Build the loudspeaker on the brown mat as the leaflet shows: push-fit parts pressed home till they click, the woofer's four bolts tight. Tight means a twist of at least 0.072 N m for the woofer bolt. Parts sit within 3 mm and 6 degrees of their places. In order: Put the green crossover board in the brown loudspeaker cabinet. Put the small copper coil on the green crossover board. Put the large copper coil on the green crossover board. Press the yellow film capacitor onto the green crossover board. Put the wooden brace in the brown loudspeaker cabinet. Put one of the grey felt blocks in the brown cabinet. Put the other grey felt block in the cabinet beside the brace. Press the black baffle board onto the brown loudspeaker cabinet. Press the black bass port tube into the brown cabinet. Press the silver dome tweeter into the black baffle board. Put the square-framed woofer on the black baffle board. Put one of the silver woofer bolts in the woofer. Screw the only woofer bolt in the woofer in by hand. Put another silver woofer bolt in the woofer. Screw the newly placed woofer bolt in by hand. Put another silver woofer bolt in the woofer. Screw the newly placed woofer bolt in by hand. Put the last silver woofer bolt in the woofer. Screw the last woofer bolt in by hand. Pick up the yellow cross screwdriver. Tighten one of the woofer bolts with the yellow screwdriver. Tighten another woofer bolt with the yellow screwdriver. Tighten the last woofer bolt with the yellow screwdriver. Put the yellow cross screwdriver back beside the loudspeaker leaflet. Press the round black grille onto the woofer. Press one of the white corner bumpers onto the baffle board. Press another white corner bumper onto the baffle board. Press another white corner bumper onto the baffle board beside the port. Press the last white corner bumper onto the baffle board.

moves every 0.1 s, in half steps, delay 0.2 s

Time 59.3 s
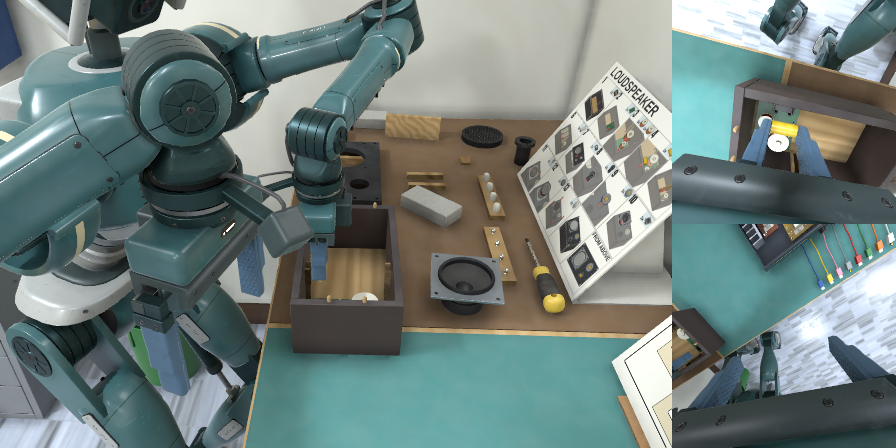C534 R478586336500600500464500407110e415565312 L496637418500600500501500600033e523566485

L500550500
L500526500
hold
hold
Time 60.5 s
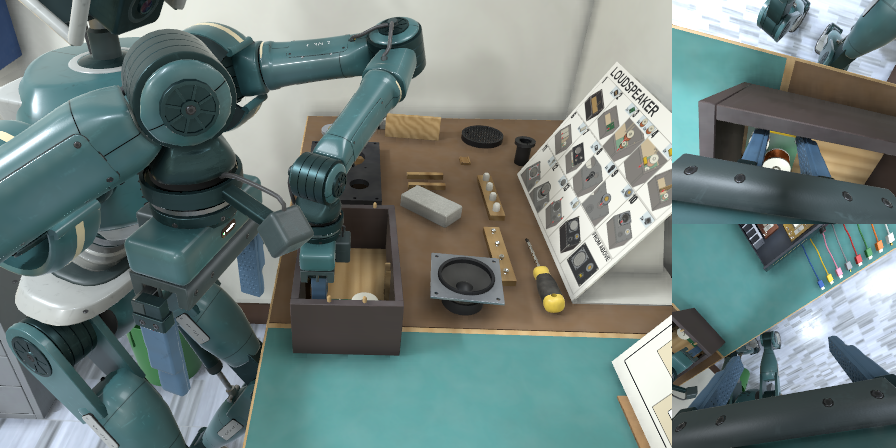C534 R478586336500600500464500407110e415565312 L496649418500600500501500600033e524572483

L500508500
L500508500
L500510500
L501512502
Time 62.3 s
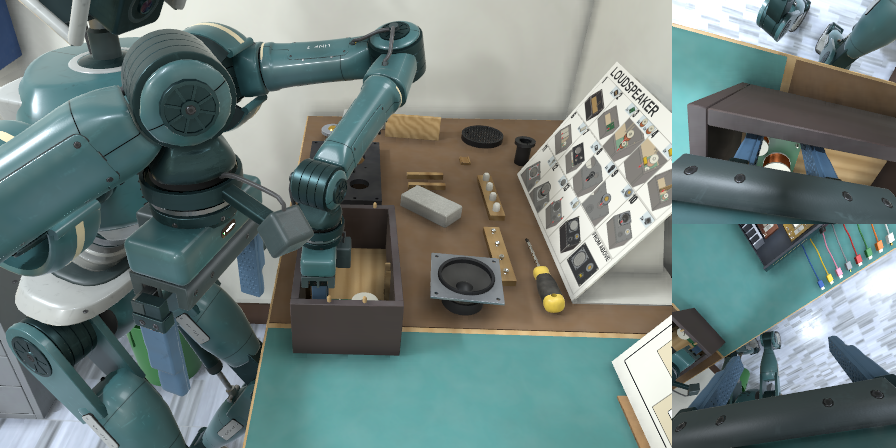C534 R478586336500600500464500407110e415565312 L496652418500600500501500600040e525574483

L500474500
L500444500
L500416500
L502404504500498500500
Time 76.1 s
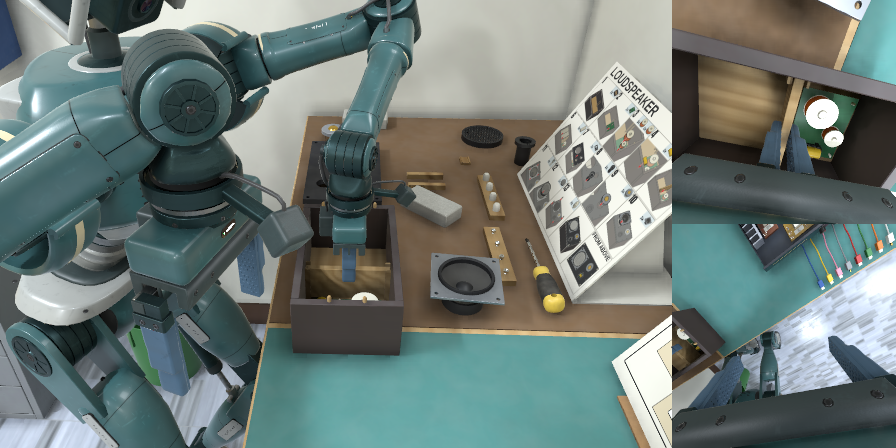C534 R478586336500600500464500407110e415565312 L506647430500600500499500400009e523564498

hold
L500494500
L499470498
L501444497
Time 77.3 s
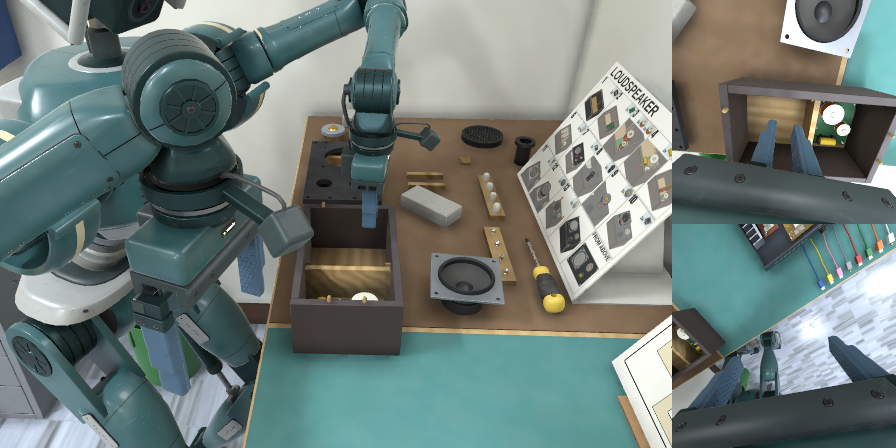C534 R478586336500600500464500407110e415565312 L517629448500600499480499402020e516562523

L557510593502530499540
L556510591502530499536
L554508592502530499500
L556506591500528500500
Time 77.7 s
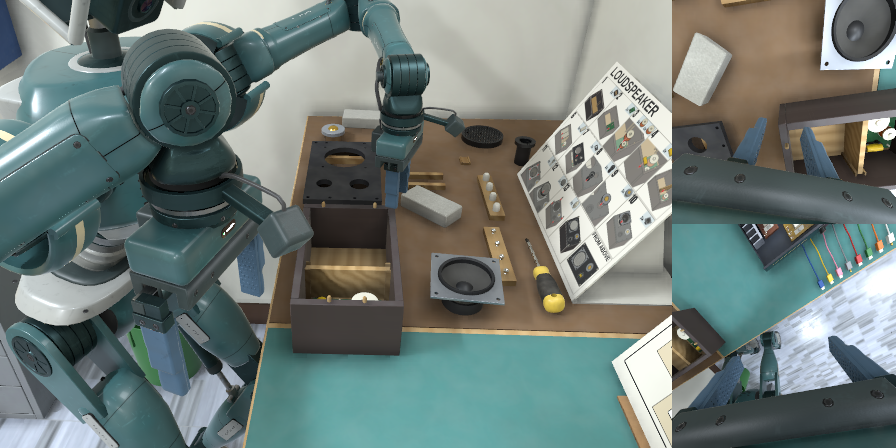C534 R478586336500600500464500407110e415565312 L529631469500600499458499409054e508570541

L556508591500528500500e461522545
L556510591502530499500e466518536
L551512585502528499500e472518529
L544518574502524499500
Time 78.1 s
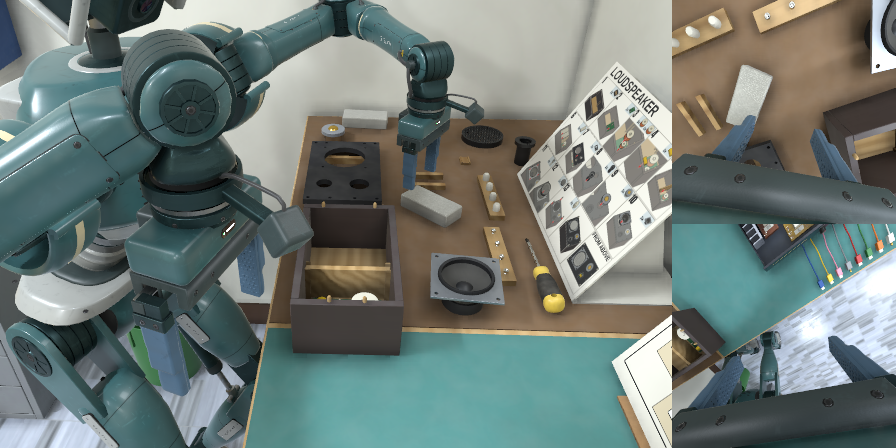C534 R478586336500600500464500407110e415565312 L541633489500600499439499420072e499575551

L527530543502514499500
L510536513
L503524501
hold
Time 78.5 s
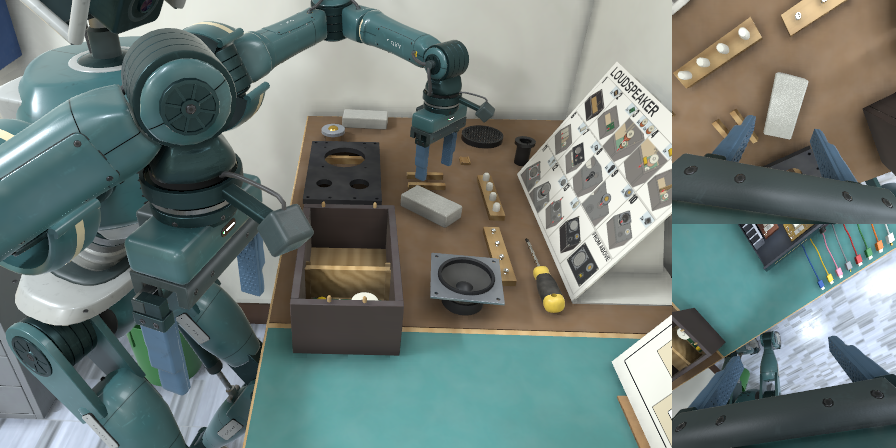C534 R478586336500600500464500407110e415565312 L547639499500600500431500428072e497578554

hold
hold
L501522497
L500546496500502500500
L500558496
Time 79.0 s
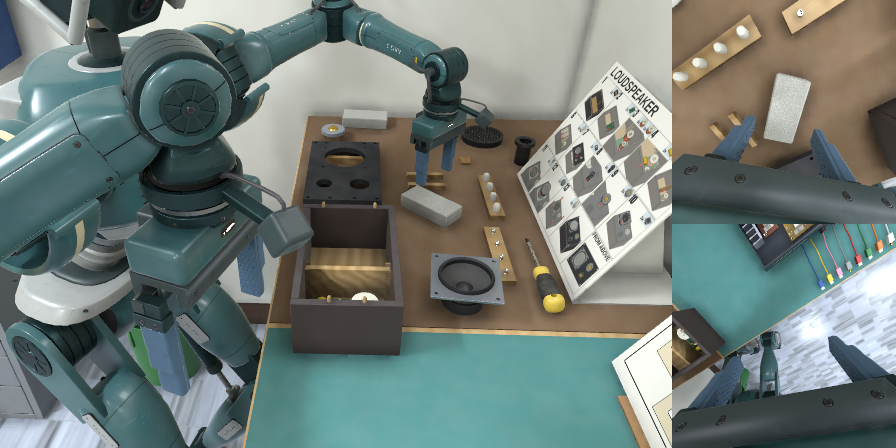C534 R478586336500600500464500407110e415565312 L547640499500600500431500428072e497579554

L500554496
L498546496499500498500
L499538498
L500522500
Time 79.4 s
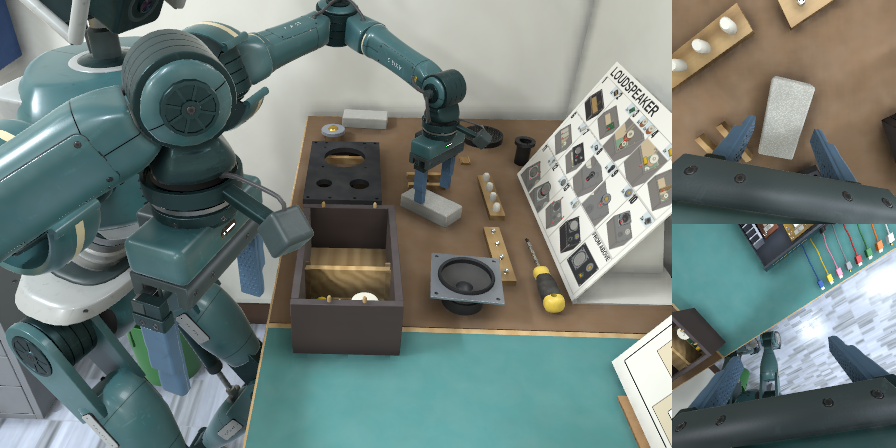C534 R478586336500600500464500407110e415565312 L547653498500600500430500428072e499581553

hold
hold
hold
hold
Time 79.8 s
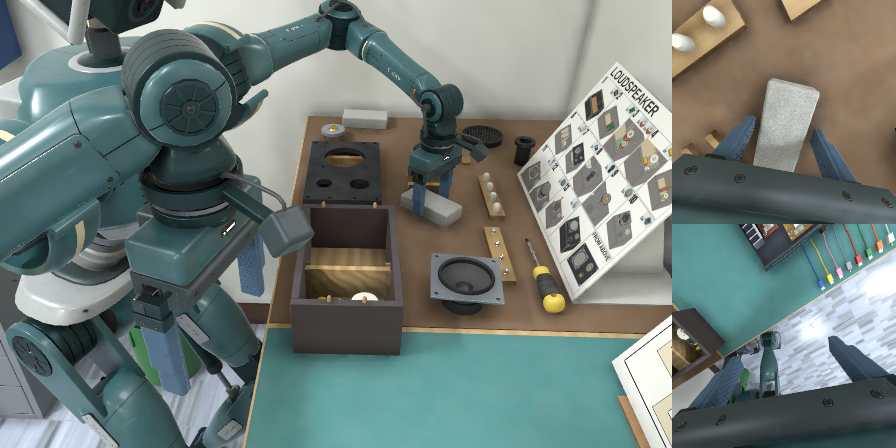C534 R478586336500600500464500407110e415565312 L547656498500600500430500428072e499582552

hold
L501500502
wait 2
L500500500500500500460
L500500500500500500460
L500500500500500500460
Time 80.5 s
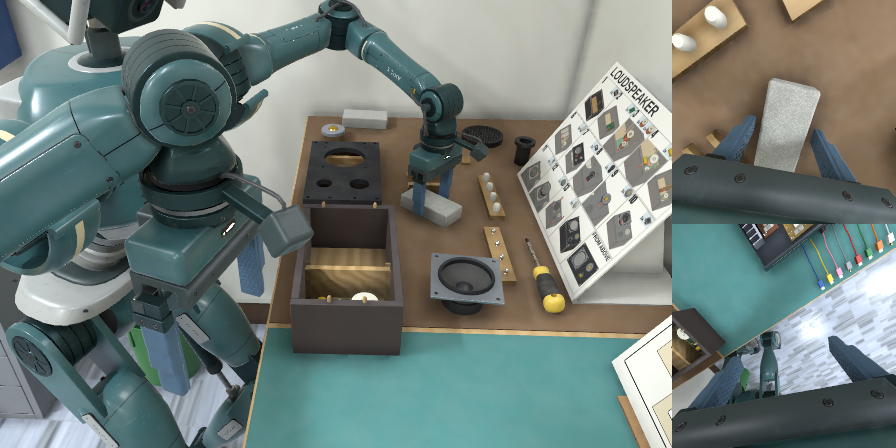C534 R478586336500600500464500407110e415565312 L547656498500600500430500428069e499582552

L500500500500500500460
L500500500500500500490
L500500500500500500490
L500496500500500500490
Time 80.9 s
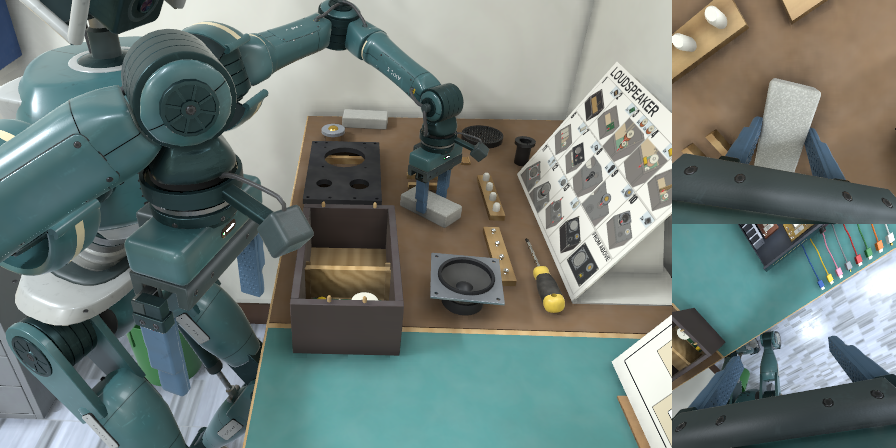C534 R478586336500600500464500407110e415565312 L547656498500600500430500428054e499582552

L500472500
L500444500
L498422496e493480503
L494412492501496502500e495478503
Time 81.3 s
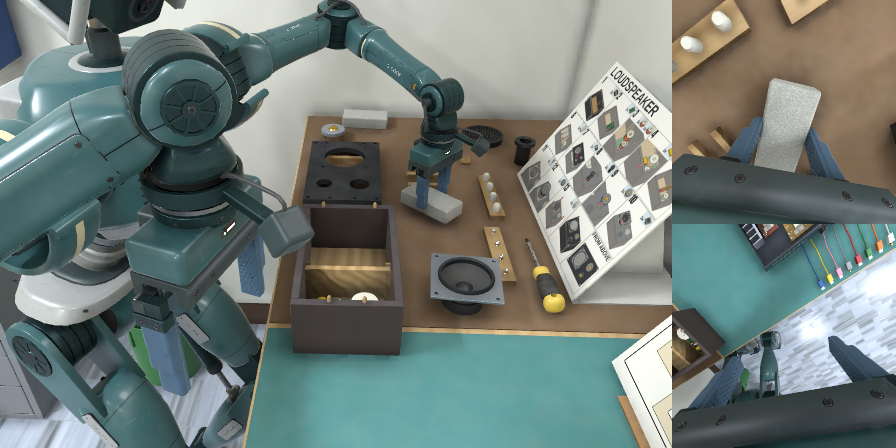C534 R478586336500600500464500407110e415565312 L547648498501600500430500428054e498581553

L480418476501488502500e499478498
L464438462500482500500
L449456442500474500500
L437470428500466500500
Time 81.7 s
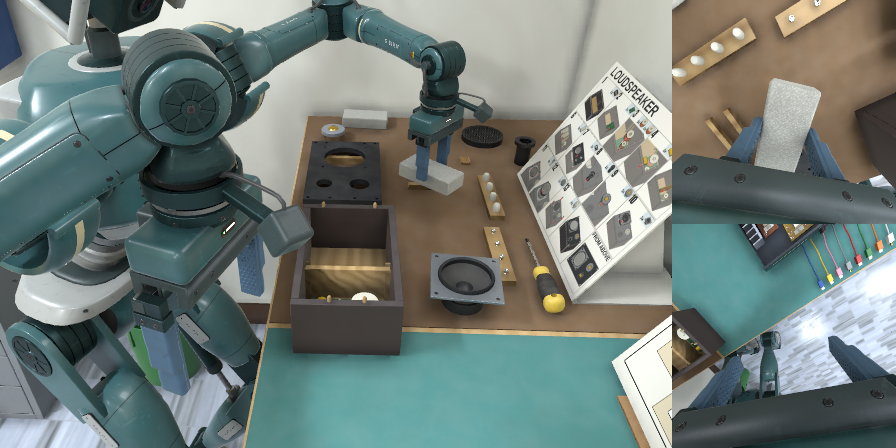C534 R478586336500600500464500407110e415565312 L542632492501600500438500421054e498576553

L432476421500464500500
L432478421498464501500e528468465
L431476420498464501500e531460457
L432478421499462503500e533456447
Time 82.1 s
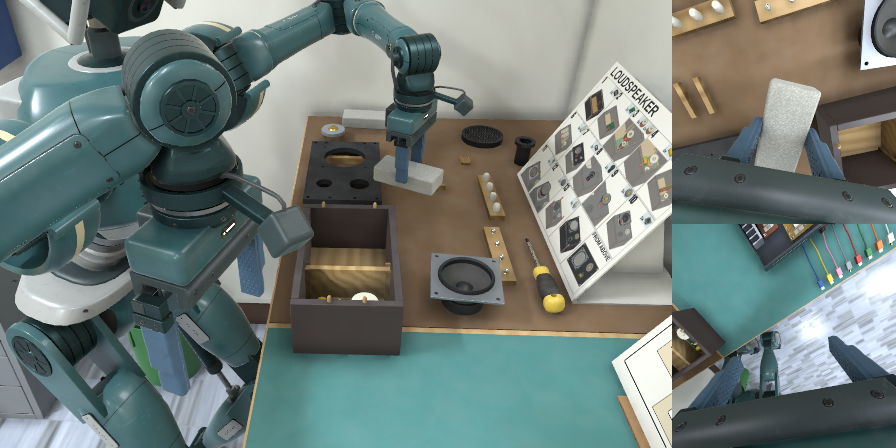C534 R478586336499600500464500407110e415565312 L527626475501600500461500408054e503571547

L432478421499462503500
L432478421498464501500
L435484427498466501500
L443494436498470501500
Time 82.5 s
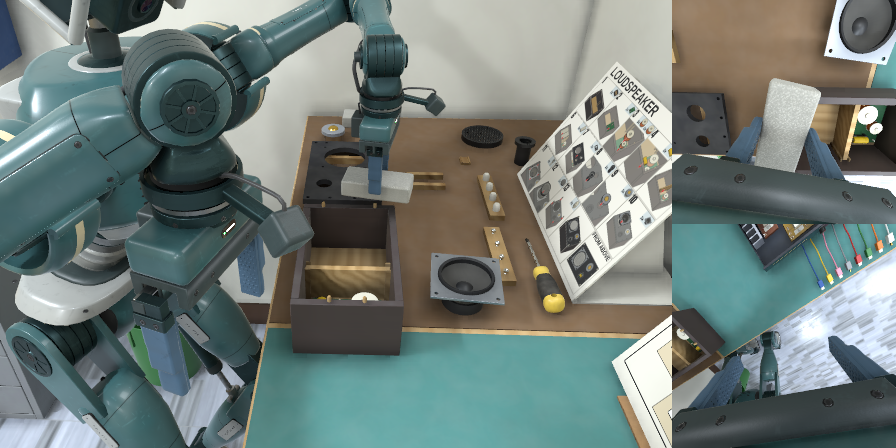C534 R478586336499600500464500407110e415565312 L515622460501600500484500401054e510561534

L466514461498482501500
L488532484498492501500
L499526498
hold
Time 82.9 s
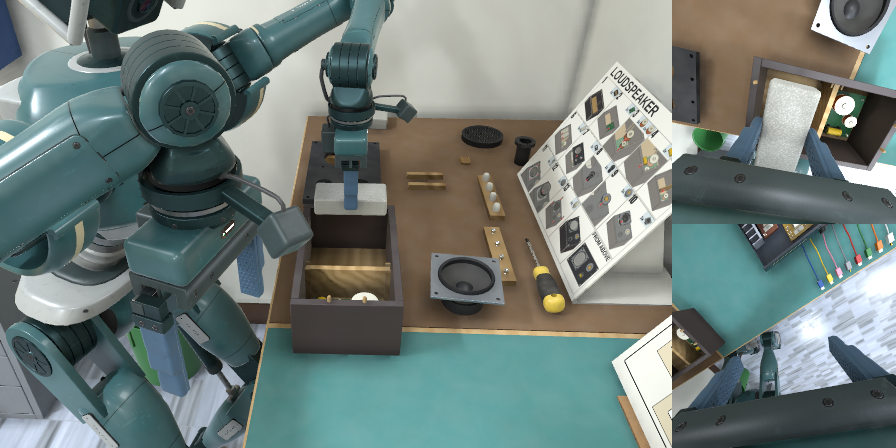C534 R478586336500600500464500407110e415565312 L507624451501600500499500400054e514558524

L500500500
Le497492499
hold
hold
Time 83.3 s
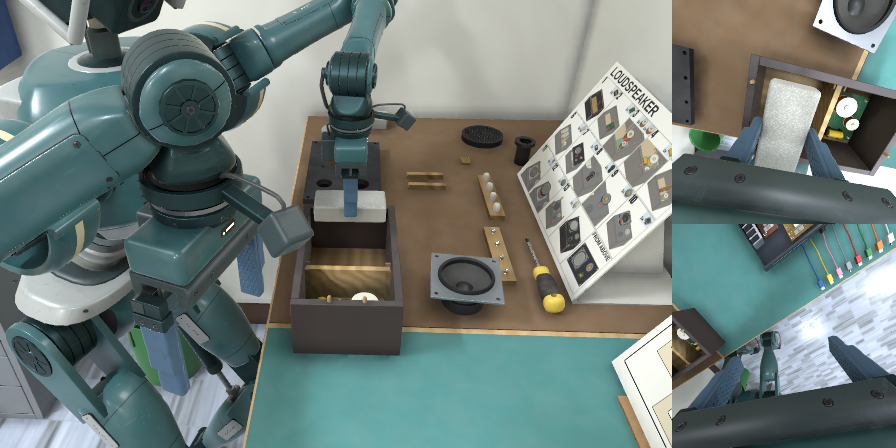C534 R478586336500600500464500407110e415565312 L507625451501600499499499400054e514558524

L500520500
L499542503
L499562503
L500574500
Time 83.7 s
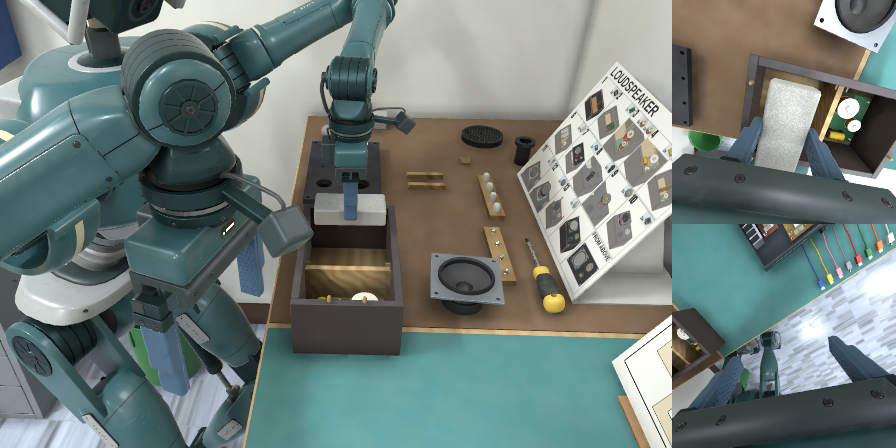C534 R478586336500600500464500407110e415565312 L507632451501600499499499400054e515560524

L500578500
L500574500
L500558500e511522486
L500538500
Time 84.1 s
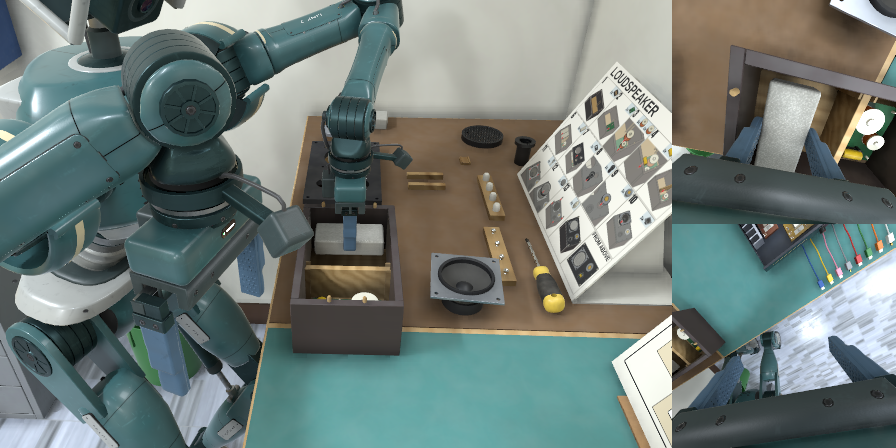C534 R478586336500600500464500407110e415565312 L507648451501600500499500400054e519567521

L500518500
hold
L500500500
hold
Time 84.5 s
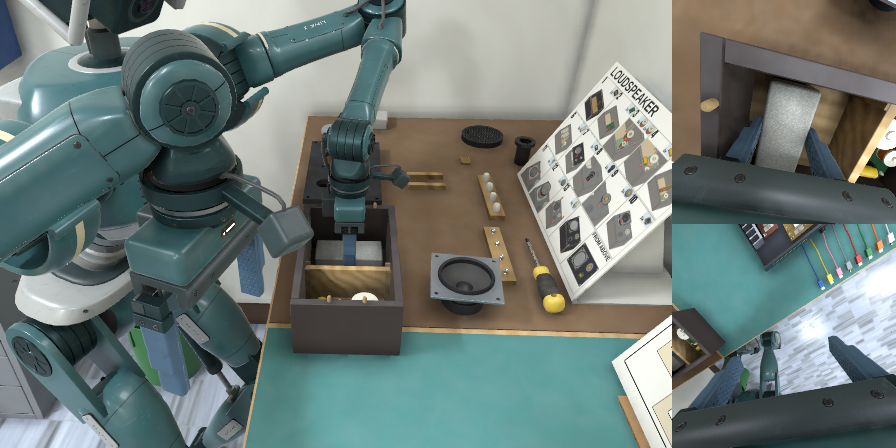C534 R478586336500600500464500407110e415565312 L507652451501600499499499400054e520569519

hold
L500500500
hold
L500502500498500501500
hold
L498504501
L498508501
L500508500
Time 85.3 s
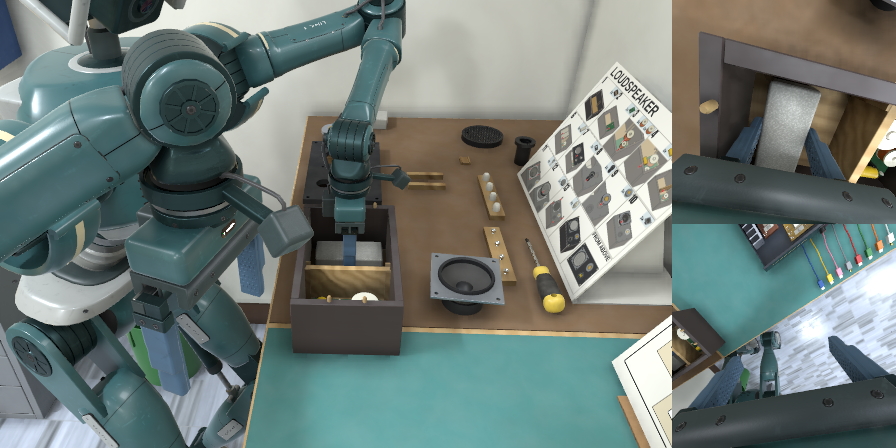C534 R478586336500600500464500407110e415565312 L506652451501600499499499400054e520570520

L500508500
L500500500
hold
hold
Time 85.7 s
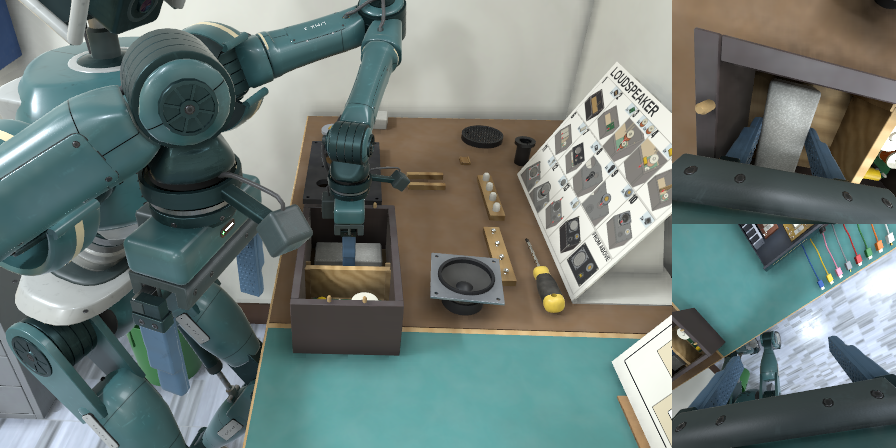C534 R478586336500600500464500407110e415565312 L506653451501600499499499400054e520570520

hold
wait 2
L500500500500500500515
L500500500500500500507
hold
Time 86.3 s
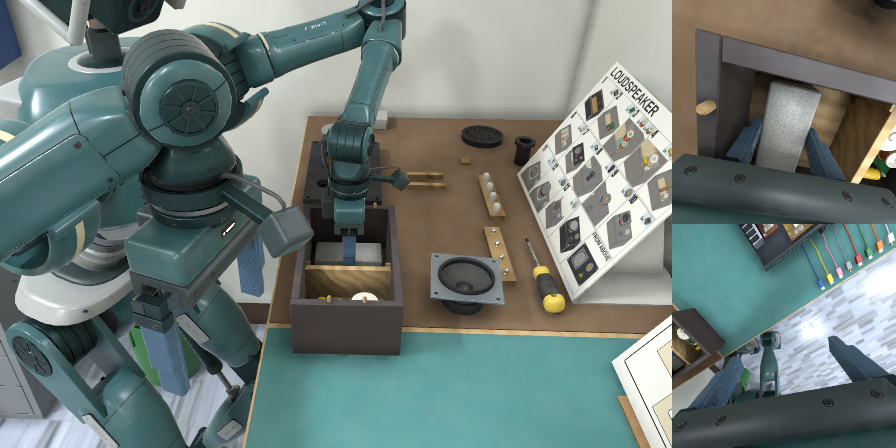C534 R478586336500600500464500407110e415565312 L507653451501600499499499400059e520570520

hold
hold
hold
L500494500
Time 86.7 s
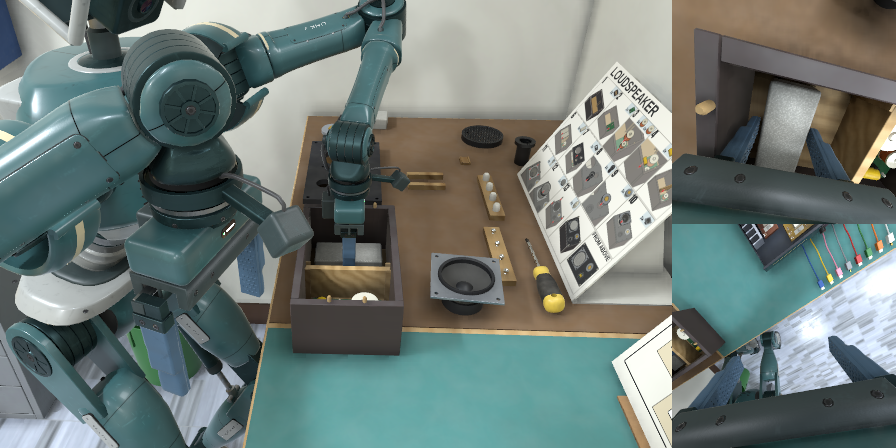C534 R478586336500600500464500407110e415565312 L507653451501600499499499400061e520570520

L500480500
L498474496
L498476492
L499484485500502500460
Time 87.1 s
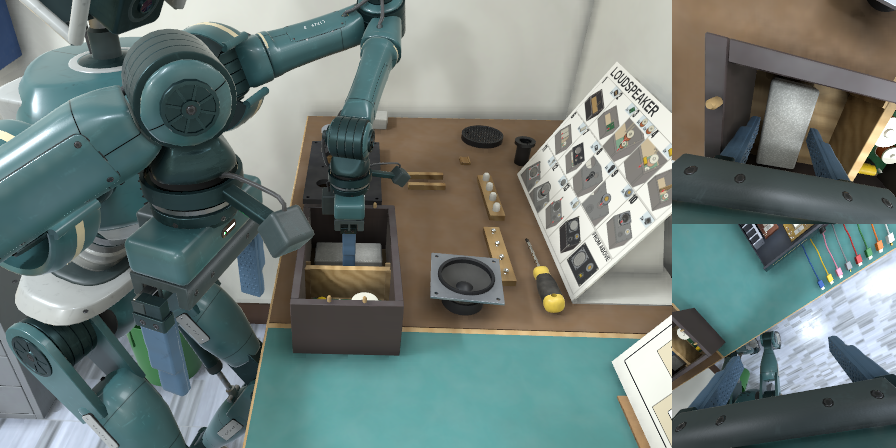C534 R478586336500600500464500407110e415565312 L506649451501600498499498400061e519568520

L499492474500500500460
L499498470500500500460
L500500467
L501500473
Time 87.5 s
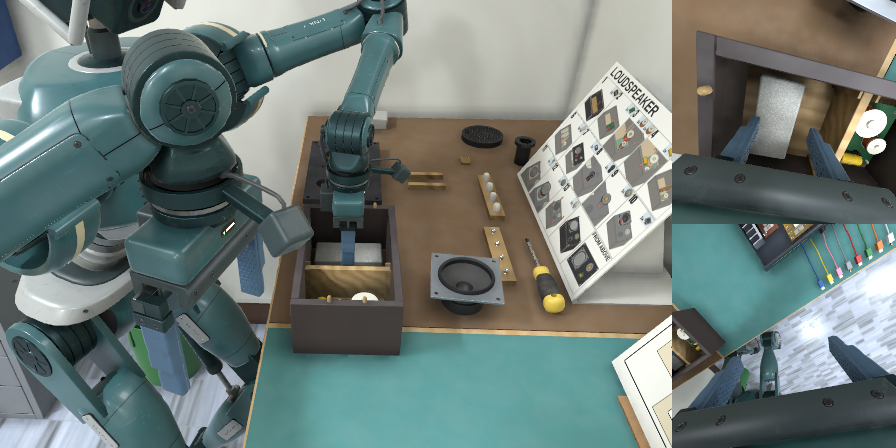C534 R478586336500600500464500407110e415565312 L506647445501600499499499400061e521567516

hold
L499500498500500500466
L500500500500500500469
L500500500
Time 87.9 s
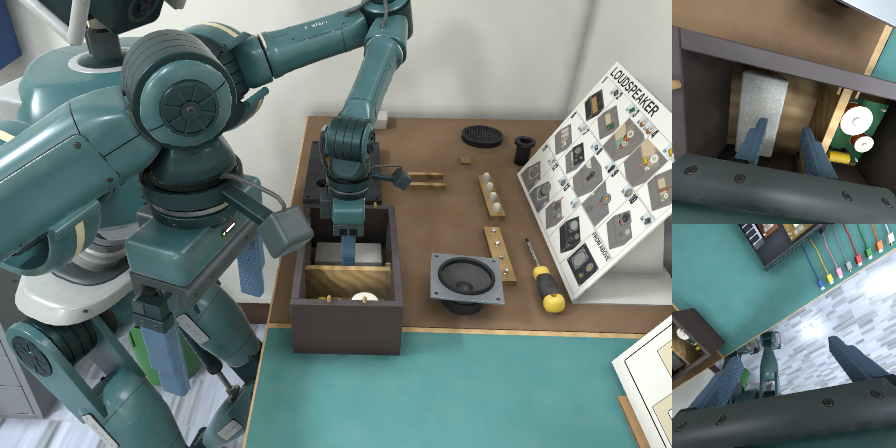C534 R478586336500600500464500407110e415565312 L506647442501600499499499400034e522567512

hold
hold
L499500498
L499502485
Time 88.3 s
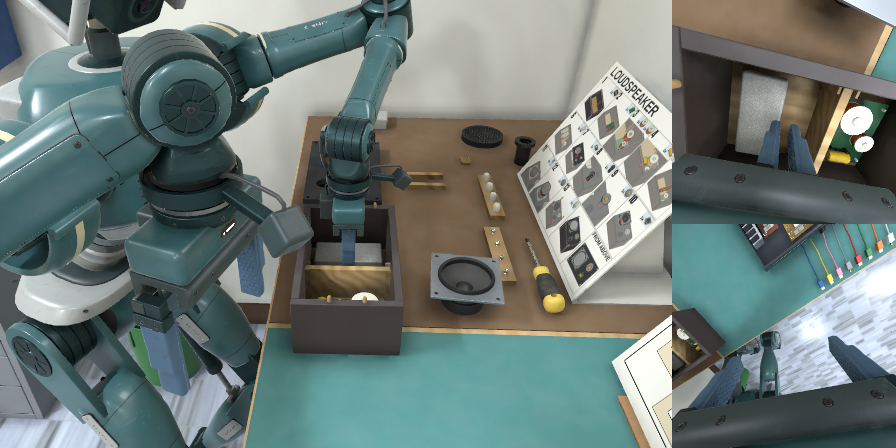C534 R478586336500600500464500407110e415565312 L506647442501600499499499400012e522567512

L501506473
L500522480
L499536494
L499530507e503506501
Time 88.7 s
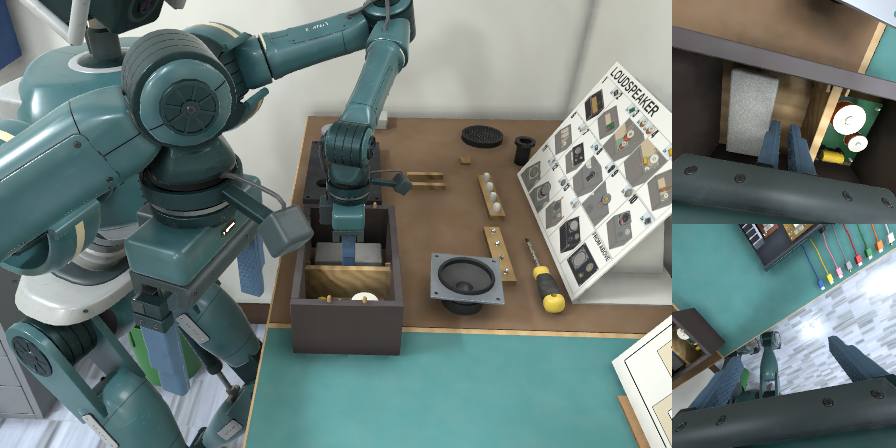C534 R478586336500600500464500407110e415565312 L506650439501600499499499400012e523568507

L501512517e497500512
L501502522
L500500524
L500500520
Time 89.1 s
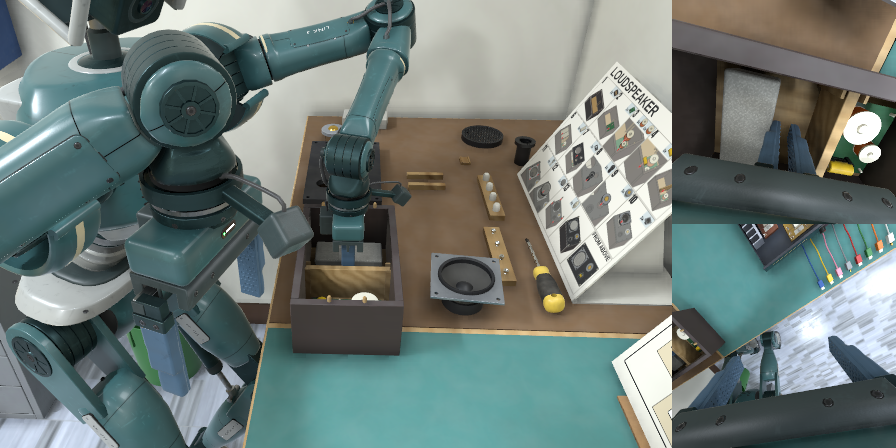C534 R478586336500600500464500407110e415565312 L506653441501600499499499400012e523570509

L500500513
hold
L501500502
hold
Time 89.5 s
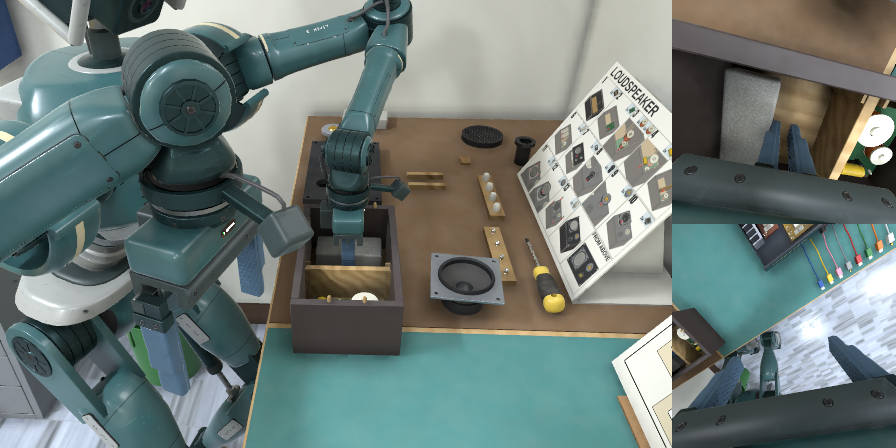C534 R478586336500600500464500407110e415565312 L506653445501600499499499400012e522570513

hold
L500494496
L500486491
L499464494
L499440498
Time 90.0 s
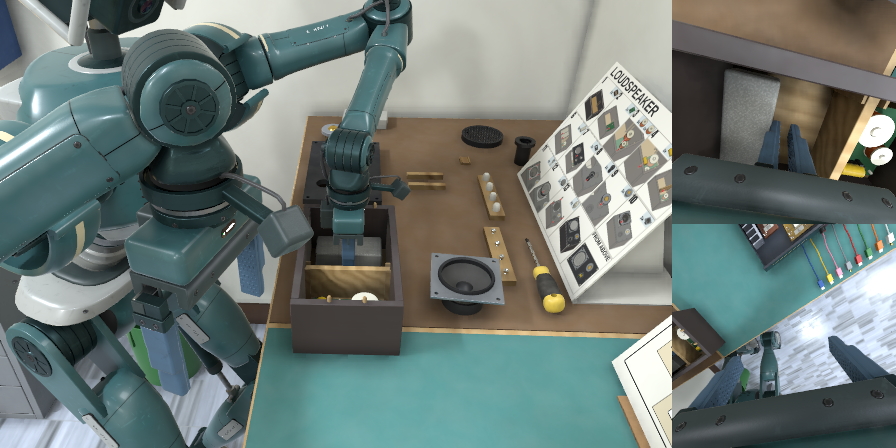C534 R478586336500600500464500407110e415565312 L506652444501600499499499400012e522569512

L501416502
L501404506e476452524
L502420528
L502452556
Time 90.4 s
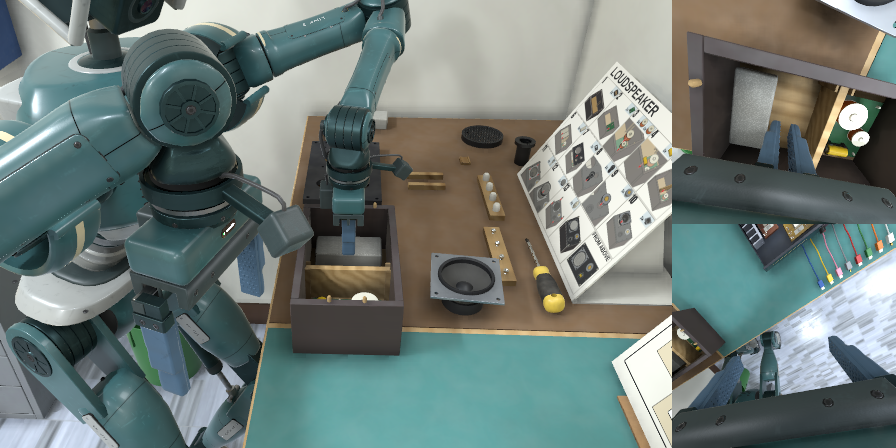C534 R478586336500600500464500407110e415565312 L506638444501600498499498400012e518561516

L505482586500502500500
L507500605500502500540
L509508613502502499540
L509508613503502501540
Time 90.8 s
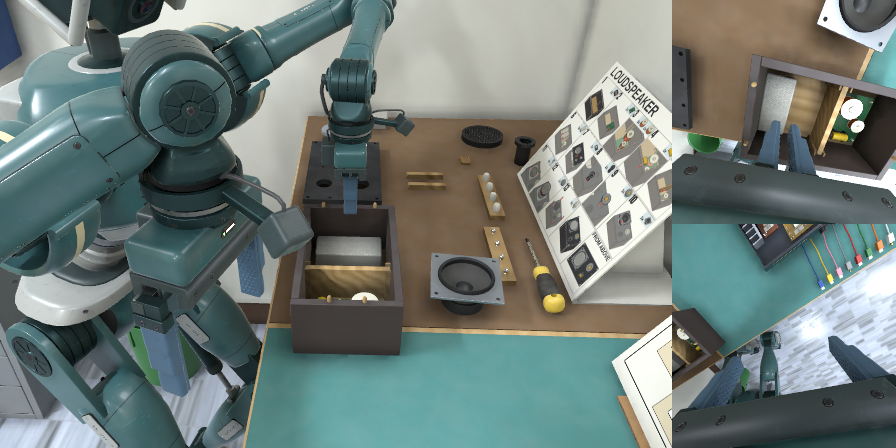C534 R478586336500600500464500407110e415565312 L507629458501600498498498400012e509564536

L508508611503502501540
L508510611502502499540
L509510613502502499532
L509510613
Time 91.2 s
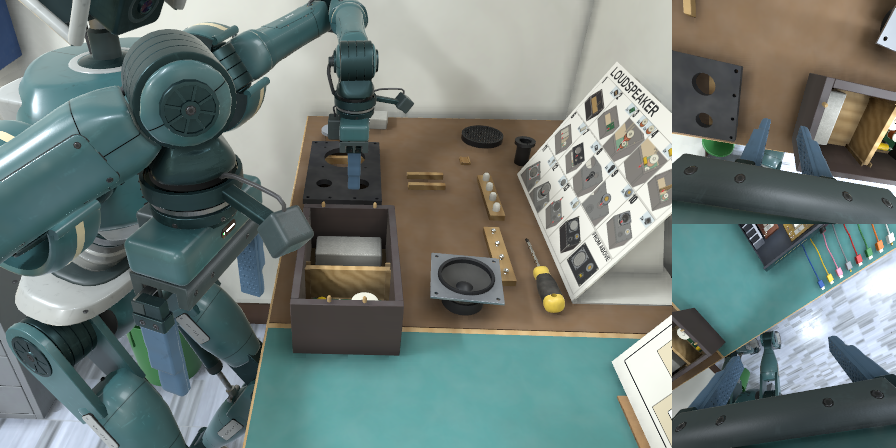C534 R478586336500600500464500407110e415565312 L509630485501600498496498400049e490579559

L509508613
L509508613502502499500e396576527
L509510613e405558514
L509510613503502501500e412526510
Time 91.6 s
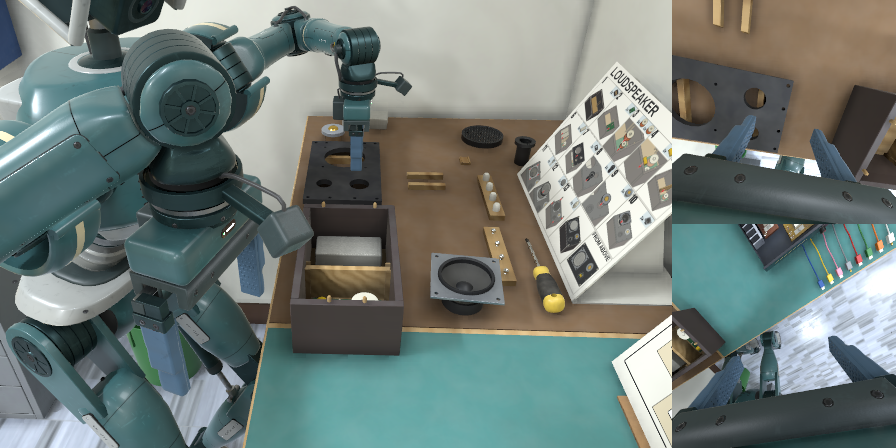C534 R478586336500600500464500407110e415565312 L510632509501600498495498400072e466597568

L507510614e417500508
L507510614503502501500e426482506
L510510615e436466506
L510508615502502499500e451458503
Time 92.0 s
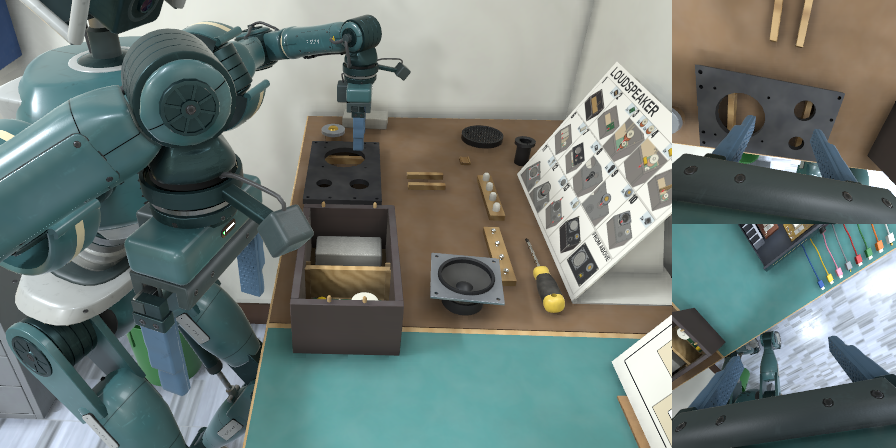C534 R478586336500600500464500407110e415564312 L511634530500600498494498400072e448599570

L509506613504502498500
L510508615504502498500
L510508615502502499500
L509508613e502502499
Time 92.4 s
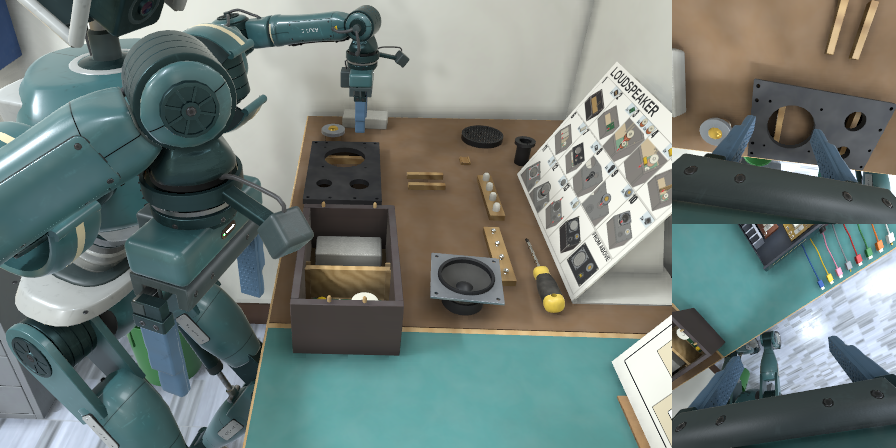C534 R478586336499600500464500407110e415565312 L512636555501600499492499400072e439593570

L509508613502502499500
L509510613
L509510613503502501500e526492503
L510508606e532496503
